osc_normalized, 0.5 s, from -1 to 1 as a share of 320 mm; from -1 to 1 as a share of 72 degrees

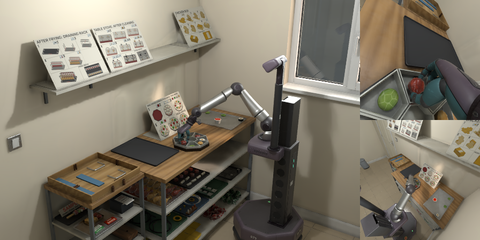R 555 382 50, 0 0 -100, 49 87 0, 23, tips 17 20 124, 15 73 125, 7 44 67, -10 42 59, -22 40 53. Base. Camera -1119 2803 1406, 53 -76 -37, -82 -57 0

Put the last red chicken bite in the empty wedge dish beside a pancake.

[0.001, 0.001, -0.019, 0.002, 0.001, -0.002, 0.83, 0.000, 0.000, 0.000, 0.000, 0.000, 0.000, 0.000, 0.000, 0.000, 0.000, 0.000, 0.000, 0.000, 0.000, 0.000, 0.000, 0.000, 0.000]
